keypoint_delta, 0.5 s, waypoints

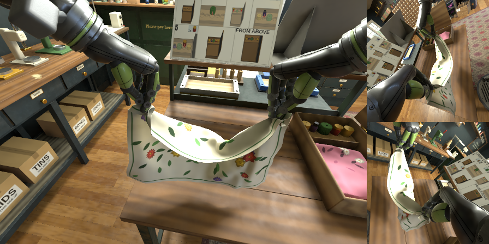R 191 199 272, 0 100 1, -60 -1 80, 0, tips 14 46 123, 22 50 125, 2 49 126, -13 47 122, -27 49 109. L -77 191 273, 0 100 1, -90 1 -44, 0, tips 13 -55 120, 21 -47 124, 1 -56 128, -13 -47 122, -28 -49 109. Base. Head 0 40. Camera 538, 1 64 76, 100 -2 0

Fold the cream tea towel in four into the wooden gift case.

R505494498500501498501501499t504525487i497484492m503490494r500500500l500500500 L502500499498500499498500499t506481489i499511494m503515492r500499500l500500500 B500500500
